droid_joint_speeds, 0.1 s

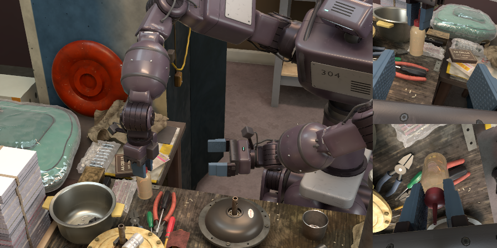R joints -39 140 38 87 124 -55 109, 693 -424 132, -1 0 -100, -100 1 1, 24. L joints 123 16 -115 101 -34 -59 -41, 572 -267 141, 44 -90 -1, -90 -44 1, 94. Torso joints 124. Camera 1664 220 1072, -73 -38 -56, -45 89 -1

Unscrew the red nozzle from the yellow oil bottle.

[-0.01, 0.01, 0.00, -0.01, 0.01, 0.00, -0.01, 0.79, 0.00, 0.00, 0.00, -0.01, 0.00, 0.01, 0.01, 0.00, 0.000]
